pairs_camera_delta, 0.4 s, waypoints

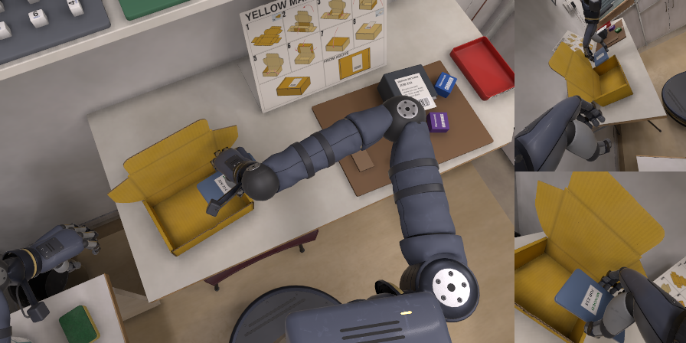R -68 20 1006, 0 36 93, -59 -75 29, 69, tips 15 5 125, 21 88 125, 4 88 126, -12 87 121, -28 85 109. L -380 188 909, 0 35 94, -67 69 -26, 31, tips 15 -24 124, 21 -70 126, 4 -69 125, -13 -70 122, -28 -72 109. Base. Camera 1945, 0 -35 -94

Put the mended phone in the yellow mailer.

R: position x=-88 y=+40 z=-1 rotation rx=+0.4 ry=+1.9 rz=+5.9 grip=-14 thumb thumb_x=+0 thumb_y=+23 thumb_z=-1 index index_x=+0 index_y=-12 index_z=+0 middle middle_x=-1 middle_y=-8 middle_z=-1 ring ring_x=+0 ring_y=-3 ring_z=+0 little little_x=+0 little_y=+0 little_z=+0 | L: position x=+1 y=+0 z=-1 rotation rx=+0.1 ry=+0.1 rz=+0.0 grip=+1 thumb thumb_x=+0 thumb_y=+0 thumb_z=+0 index index_x=+0 index_y=+0 index_z=+0 middle middle_x=+0 middle_y=+0 middle_z=+0 ring ring_x=+0 ring_y=+0 ring_z=+0 little little_x=+0 little_y=+0 little_z=+0 | base forward=+0 left=+0 turn_left=+0.0
